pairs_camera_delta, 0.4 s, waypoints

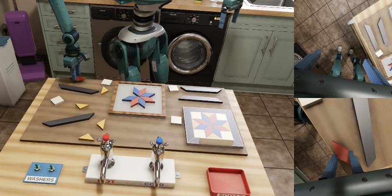R -358 -112 1255, -6 79 61, -30 57 -76, 30. L 398 -370 1223, -5 79 61, -72 40 -57, 110. Base. Camera 1546, 5 -79 -61

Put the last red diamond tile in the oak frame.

R: position x=+145 y=+28 z=-51 rotation rx=-1.1 ry=+12.4 rz=+9.4 grip=-4 | L: position x=+0 y=+0 z=+0 | base forward=+0 left=+0 turn_left=+0.0
